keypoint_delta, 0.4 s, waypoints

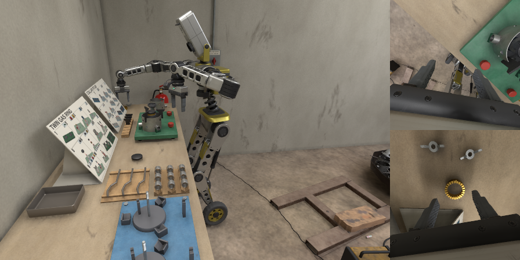R -571 500 1735, 0 100 0, 91 0 41, 67. L -87 366 1149, 0 100 0, -64 0 77, 76. Base. Camera 571, 0 40 92, 100 -1 0

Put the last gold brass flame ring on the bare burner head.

R500549500496500498504500502 L500500500 B500500500
